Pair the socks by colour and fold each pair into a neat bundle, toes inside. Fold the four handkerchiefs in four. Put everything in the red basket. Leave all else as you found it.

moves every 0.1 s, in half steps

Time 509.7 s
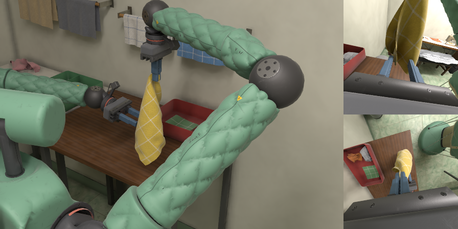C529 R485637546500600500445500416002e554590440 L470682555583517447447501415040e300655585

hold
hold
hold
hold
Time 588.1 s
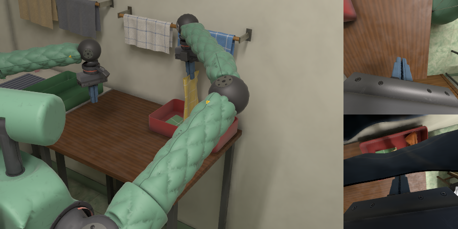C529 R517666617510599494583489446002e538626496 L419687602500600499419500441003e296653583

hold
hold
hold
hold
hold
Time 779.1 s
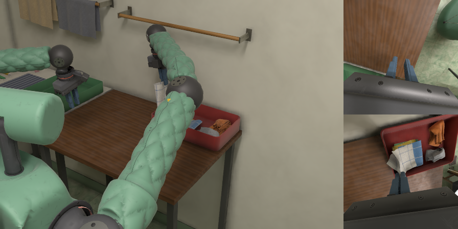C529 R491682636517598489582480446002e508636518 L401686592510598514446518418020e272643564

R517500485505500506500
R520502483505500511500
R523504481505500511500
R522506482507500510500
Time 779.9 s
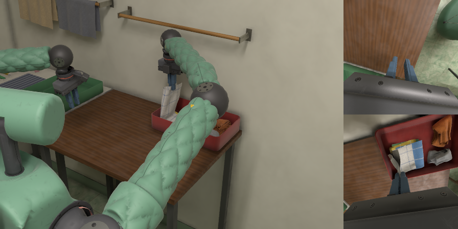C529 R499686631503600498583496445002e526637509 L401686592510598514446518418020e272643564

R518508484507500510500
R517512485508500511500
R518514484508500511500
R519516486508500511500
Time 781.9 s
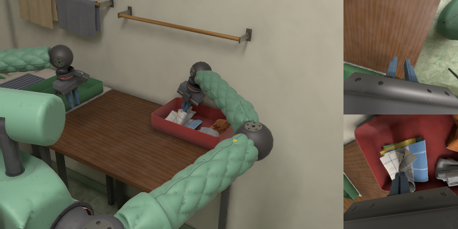C529 R510708623470593520578536448002e558659489 L402686592510598514446518418020e272644564

R500506497
R500502497
hold
hold
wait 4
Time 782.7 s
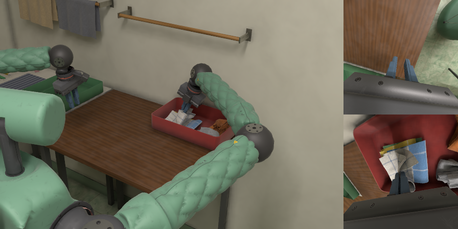C529 R510710623469593521577537449002e559661489 L402686592510598514446518418020e272644564

R497490500499500498500
R496482501496500495500
R490474503495500494500
R488468504494500492500
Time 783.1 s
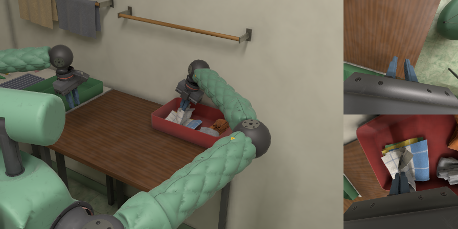C529 R509706624472594518579533448002e557658491 L401686592510598514446518418020e272644564

R491464504495500489500e462470533
R491464504493500487500
R491464504493500487500
R491464504493500490500
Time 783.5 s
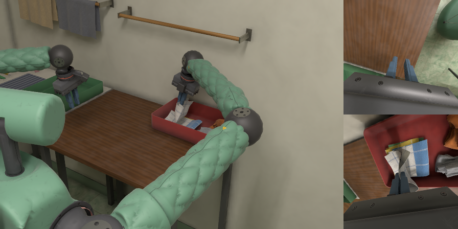C529 R507700626479597514581525447002e551651495 L401686592510598514446518418020e272644564

R492464503493500490500
R494464502493500490500
R491462501495500489500
R492460503495500489500
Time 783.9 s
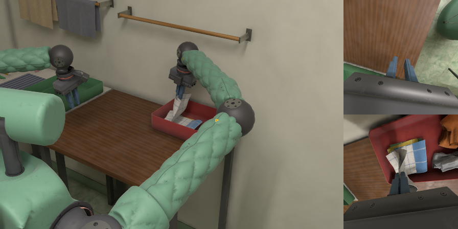C529 R505693627487599509582516445002e545645498 L402686592510598514446517418020e272644564

R491460501493500490500
R493462500493500490500
R496460501495500489500
R496460501495500489500
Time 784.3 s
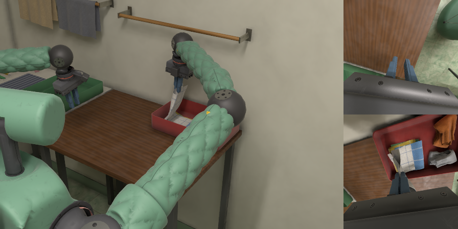C529 R504685628494600504583507445002e538640502 L401686592510598514446518418020e272644564

R497462500493500490500
R499462498493500490500
R503462498
R504464495499500496500
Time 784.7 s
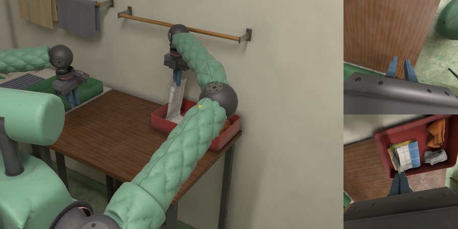C529 R503678628499600500583501445002e532635504 L401686592510598514446518418020e272644564

R509464491
R510462490
R515462489
R516466488
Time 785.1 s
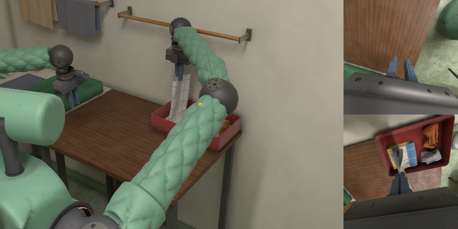C529 R505672627500600500583500445002e532632503 L402686592510598514446518418020e272643564

R518468487
R515468487
R515468487
R517470485e487494509
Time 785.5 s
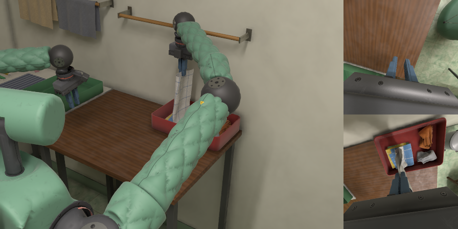C529 R509665625500600500583500445002e533629501 L401686592510598514446518418020e272644564

R517472485e487494507
R517472485
R518474484
R518476484
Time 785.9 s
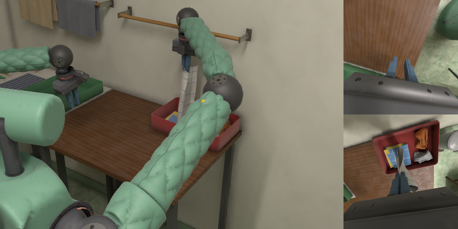C529 R513660623500600501583500445002e534626499 L401686592510598514446518418020e272644564

R518480484
R517482485
R517486485
R518490484
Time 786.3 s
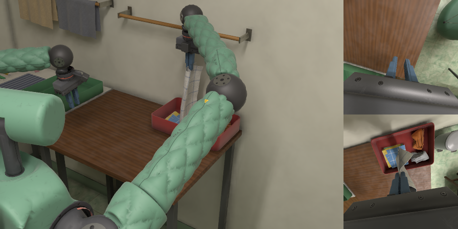C529 R516657620500600500583500445002e536625496 L401686592510598514446518418020e272644564

R518496484
R518496484498500501500
R517496485
R517496485
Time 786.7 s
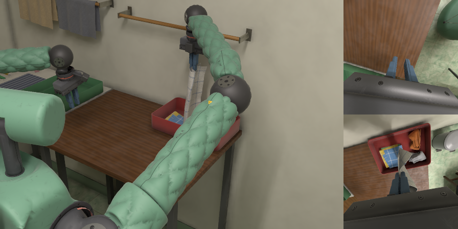C529 R519657618500600500583500445002e539625494 L402686592510598514446518418020e272644564

R513496488
R512496489
hold
hold
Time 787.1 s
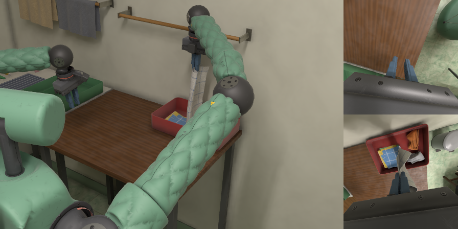C529 R521657617500600500583500445002e541625493 L401686592510598514446518418020e272644564

hold
hold
hold
hold
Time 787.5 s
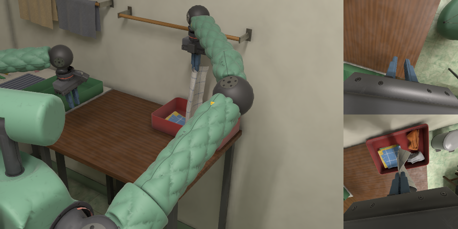C529 R521657617500600500583500445002e541625493 L401686592510598514446518418020e272644564

hold
hold
hold
hold
hold
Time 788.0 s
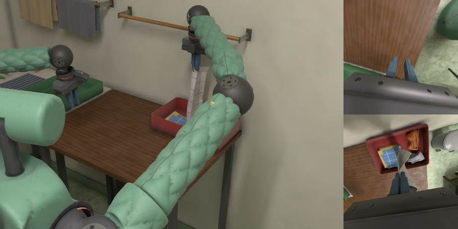C529 R521657617500600500583500445002e541625493 L401686592510598514446518418020e272644564

R500504497
R500510497
R499518498
R496522498
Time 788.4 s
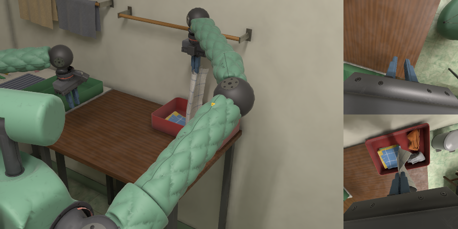C529 R521659617500600500583500445002e541626493 L401686592510598514446518418020e272644564

R493524500500500497500
R490520503
R485518506498500497500
R481516508
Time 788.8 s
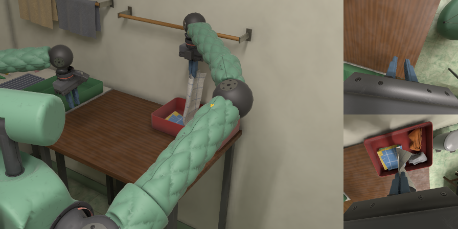C529 R519665619502600499583498445002e541628494 L401686592510598514446518418020e272644564

R480516510498500497500
R481516508
R481516508498500497500
R483516510498500497500
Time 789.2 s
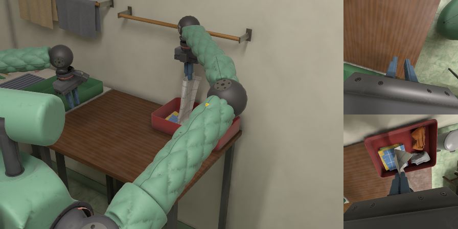C529 R515669621504600497583495445002e537629498 L402686592510598514446518418020e272644564

R483514510499500496500
R481514508499500496500
R481514508498500497500
R483516507498500497500
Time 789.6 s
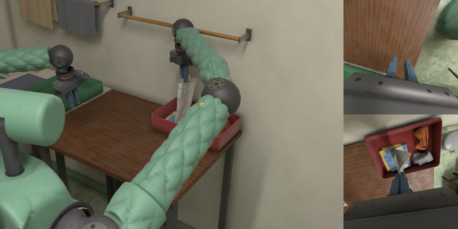C529 R511673624506600495583492445002e533631501 L401686592510598514446518418020e272644564

R483516507498500497500e463512531
R481516508499500496500
R481514508499500496500
R483516507498500497500
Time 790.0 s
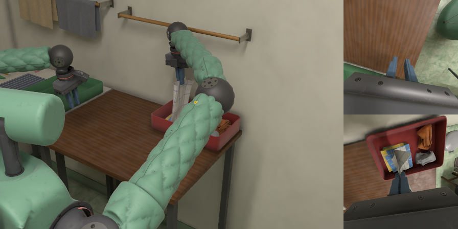C529 R507677626509599494583489445002e529631504 L401686592510598514446518418020e272644564

R484516509498500497500
R484516509498500497500
R483516507498500497500
R481518508498500497500
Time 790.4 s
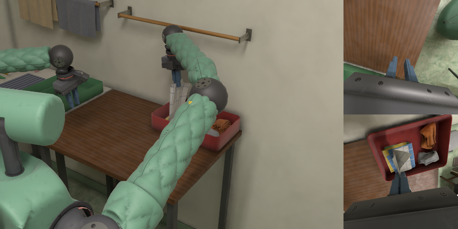C529 R503681629511599492583486445002e525633508 L401686592510598514446518418020e272644564

R481518508
R483518507499500496500
R485516506
R483516507498500497500
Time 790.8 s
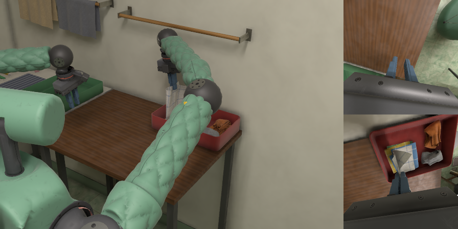C529 R500685631514599491582484446002e521635511 L401686592510598514446518418020e272643564

R484516509
R481518508499500498500
R483518507500500497500
R485516506500500497500
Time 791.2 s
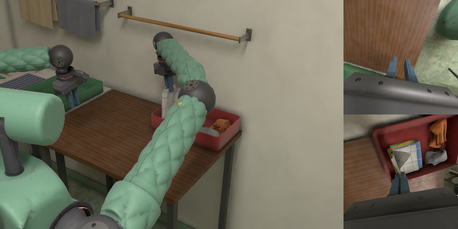C529 R496689633515598490582482446002e517638514 L401686592510598514446518418020e272643564

R484516509499500498500
R484518509
R481518508499500498500
R484516509
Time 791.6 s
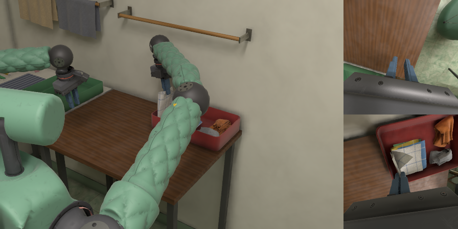C529 R492694636516598489582481446002e513641517 L401686592510598514446518418020e272643564

R484516509500500497500
R486518508
R489514505499500498500
R491510504
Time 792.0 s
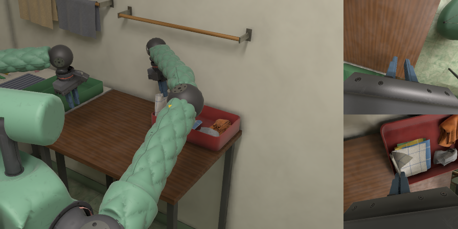C529 R490697638517598488581479446002e509644520 L401686592510598514446518418020e272643564

hold
hold
hold
hold
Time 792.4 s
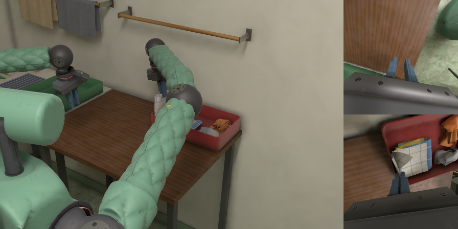C529 R489698639517598488581479446002e507644520 L402686592510598514446518418020e272643564

hold
R504498492501500502500
R509496489504500505500
R517494485507500510500
R520494483509500513500
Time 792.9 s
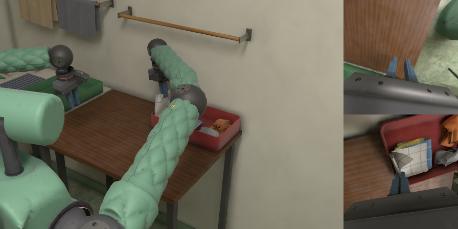C529 R491698638514599491582483445002e512643518 L401686592510598514446518418020e273643564

R522494482508500514500
R519496482508500514500
R517496483509500513500
R520496483509500513500
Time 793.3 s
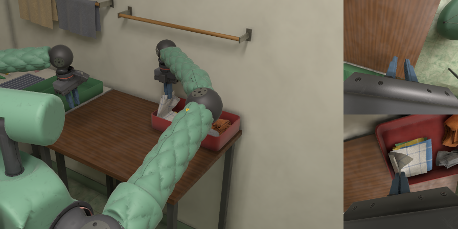C529 R494698635506600496583493445002e524644512 L402686592510598514446518418020e272644564

R520496483508500514500
R520498483508500514500
R518498484509500513500
R520500483508500511500
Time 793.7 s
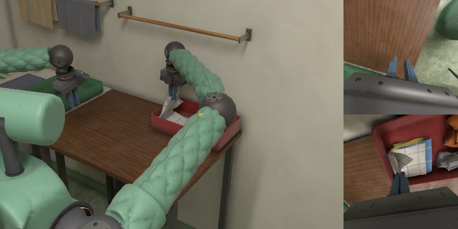C529 R499698632495600503583506445002e534645506 L402686592510598514446518418020e272644564

R519504482508500511500
R517506483507500513500
R520510483507500513500e527522483
R518510484509500513500e528524484
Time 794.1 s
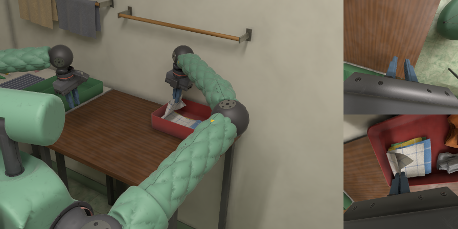C529 R503699629487599508582515445002e542648501 L401686592510598514446518418020e272644564

R518512484508500511500
R517514483508500511500
R517512485508500511500
R517510485508500511500
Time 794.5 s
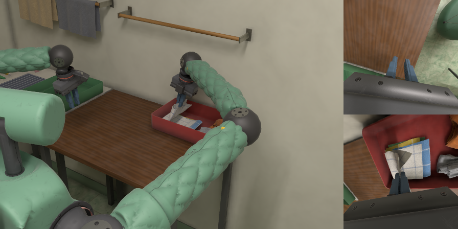C529 R506703626479597514581525446002e551652495 L402686592510598514446518418020e272644564

R515514487507500513500
R515516487505500511500
R515516487507500510500
R512516486507500510500
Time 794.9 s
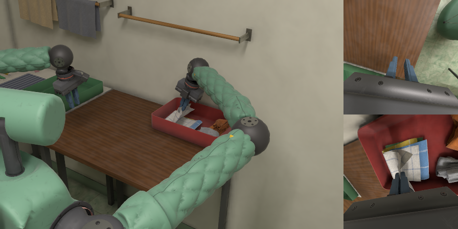C529 R509706624472594518578534448002e556657490 L402686592510598514446518418020e272644564

R513520488507500510500
R512520489507500510500
R510520490506500508500
R510520490506500508500
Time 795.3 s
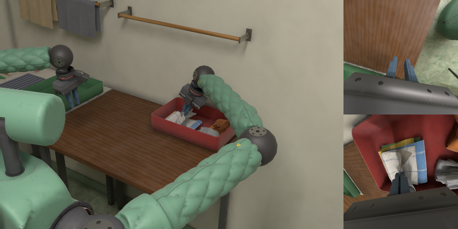C529 R512711622466591523576541449002e561663486 L401686592510598514446518418020e272644564

R509520491506500508500
R507522493505500506500
R505518494504500505500
R504510495502500503500
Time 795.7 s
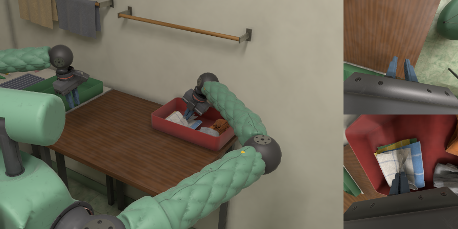C529 R513716621462589526574546451002e564668483 L402686592510598514446518418020e272644564

R502504496
hold
hold
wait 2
R500498497500500500523
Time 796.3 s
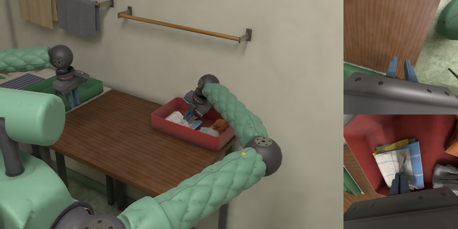C529 R514717621461588526574547451002e565669483 L401686592510598514446518418020e272644564

hold
hold
hold
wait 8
R504496495
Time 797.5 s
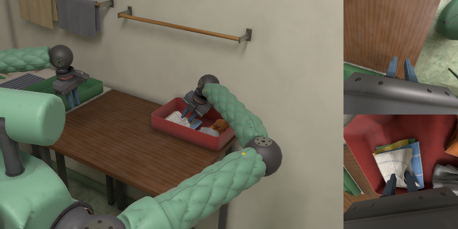C529 R513717621461588526574547451025e565669483 L401686592510598514446518418020e272644564

R509494491499500498500
R515492487
R515492484498500497500
R519492482496500495500
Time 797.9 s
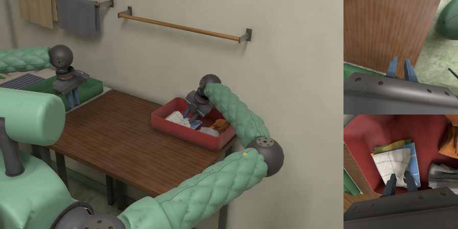C529 R516716619462589525574546451025e566668481 L401686592510598514446518418020e272644564

R519488482495500494500
R519488482497500492500e495484506
R517486483496500491500
R517484483494500492500
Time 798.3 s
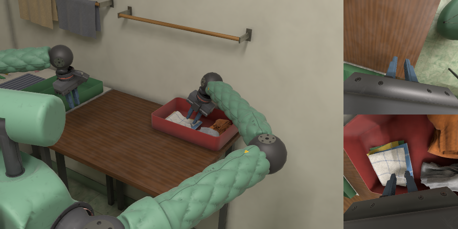C529 R520715616467592522576540449025e567664480 L401686592510598514446518418020e272644564

R518480484494500492500
R518476484493500490500
R517468483492500489500
R515462484493500490500
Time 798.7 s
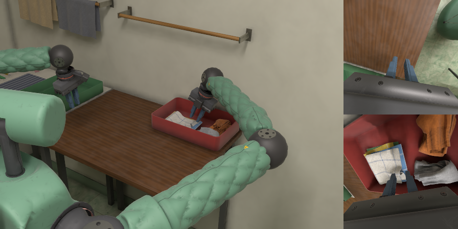C529 R523711614472594518579533448025e566659479 L402686592510598514446518418020e272644564

R515460484493500490500
R514460485493500490500
R512456486495500489500
R512454486496500491500
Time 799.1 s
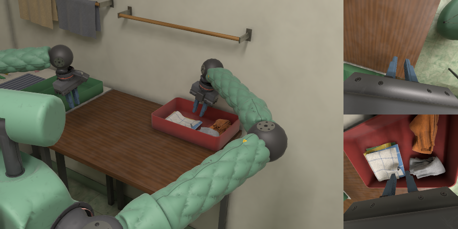C529 R526702611480597513581524446025e565652479 L401686592510598514446518418020e272644564

R512452486494500492500
R509458489495500494500
R506470491496500495500
R504482495498500497500
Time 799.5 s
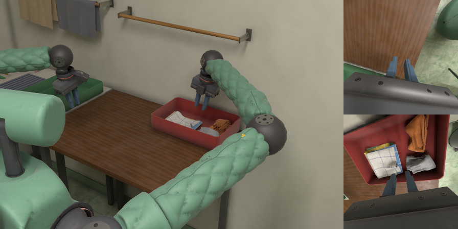C529 R528695609485598510582518445025e564647479 L401686592510598514446518418020e272644564

hold
hold
hold
hold
R493504497499500498493
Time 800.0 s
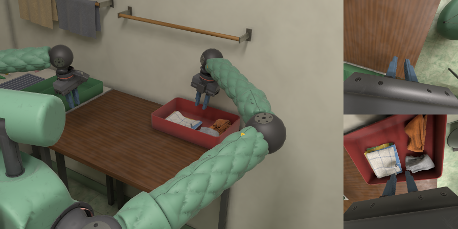C529 R528694609486599509582517445025e563647479 L402686592510598514446518418020e272644564

R486512498
R477522499498498494500
R474528499497500492493e480504527
R472532498495500494500
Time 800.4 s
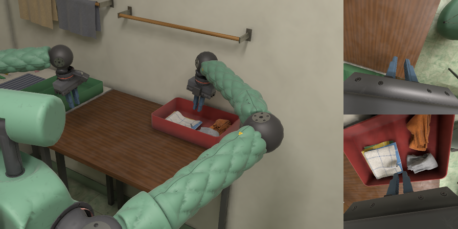C529 R524699609489599507583513445011e561647482 L401686592510598514446518418020e272644564

R473532497495500494496
R474536499495500494500
R477534499495500494500
R480536497495500494500
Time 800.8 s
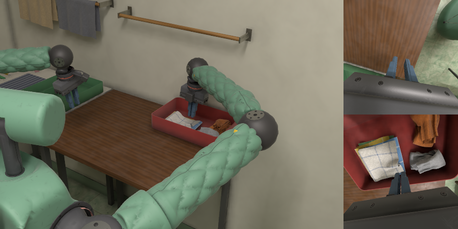C529 R518707609494600504583507445004e559648485 L401686592510598514446518418020e272644564

R482536496497500492500
R482538498497500492500
R484538499496500495500
R489532498496500495500
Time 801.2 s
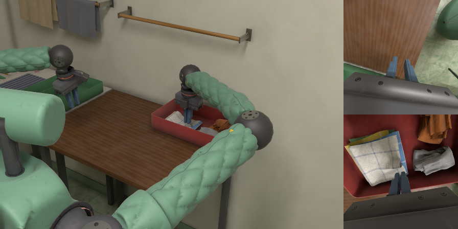C529 R515715610498600501583502445004e556650489 L401686592510598514446518418020e272644564

R493522497
R495508496
R498500497500500500500
hold
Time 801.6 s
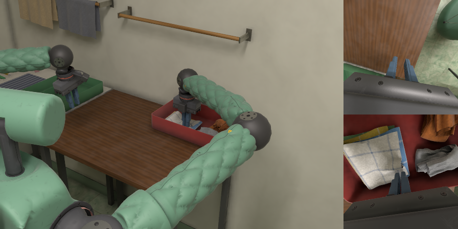C529 R514718609500600500583500445004e556651490 L402686592510598514446518418020e272644564

hold
hold
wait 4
R502498499
R502500499
